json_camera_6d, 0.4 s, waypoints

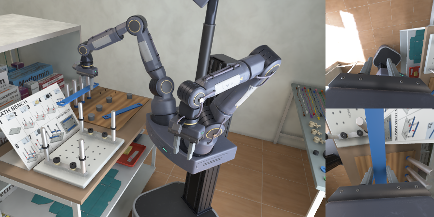R -430 -126 1512, -8 88 48, -92 -24 29, 37. L 69 152 902, -8 88 47, -83 -32 45, 42. Base. Camera 1618, 8 -88 -47
{"right": {"position": [-0.430, -0.126, 1.512], "rotation": [-0.371, 0.417, -0.830, -0.925, -0.245, 0.291], "gripper": 0.037}, "left": {"position": [0.069, 0.152, 0.902], "rotation": [-0.549, 0.355, -0.757, -0.832, -0.319, 0.454], "gripper": 0.042}, "base": [0.000, 0.000, 0.000]}

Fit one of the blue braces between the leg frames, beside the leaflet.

{"right": {"position": [-0.460, -0.058, 1.360], "rotation": [-0.345, 0.421, -0.839, -0.935, -0.236, 0.266], "gripper": 0.000}, "left": {"position": [0.069, 0.152, 0.901], "rotation": [-0.549, 0.355, -0.757, -0.832, -0.320, 0.453], "gripper": 0.042}, "base": [0.000, 0.000, 0.000]}
